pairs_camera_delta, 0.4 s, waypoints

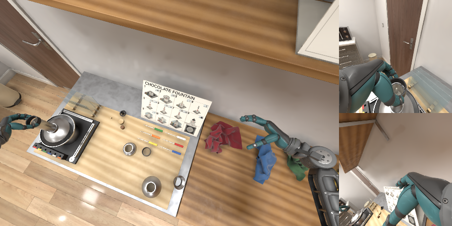R 308 77 572, -94 14 31, -2 -93 36, 96, tips 15 -12 123, 21 106 124, 4 106 125, -13 107 122. L -684 41 712, 32 -8 95, 82 53 -23, 50, tips 15 -14 125, 24 -79 125, 6 -79 125, -10 -43 55. Base. Head 0 68. Camera 984, 0 -37 -93

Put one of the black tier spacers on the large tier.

R: position x=+0 y=+0 z=+0 thumb thumb_x=+0 thumb_y=+0 thumb_z=+0 | L: position x=+0 y=+20 z=+50 rotation rx=-0.6 ry=-0.5 rz=+0.2 grip=-15 thumb thumb_x=+1 thumb_y=-21 thumb_z=-3 index index_x=-1 index_y=+11 index_z=-1 middle middle_x=+0 middle_y=+10 middle_z=-2 ring ring_x=+0 ring_y=+0 ring_z=+0 | base forward=+0 left=+0 turn_left=+0.0 | head pan=-0.2 tilt=+0.0
